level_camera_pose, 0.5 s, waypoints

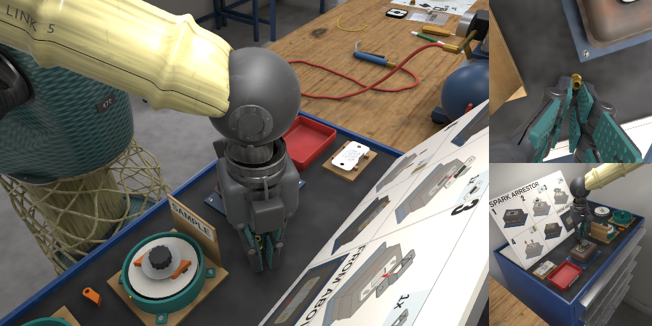R 0 408 286, 1 100 0, 97 -1 23, 9. Camera 438, -4 67 74, 100 5 0
R500602322501600500597499523009

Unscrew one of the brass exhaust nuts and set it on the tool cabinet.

R500603322501600500597499523024
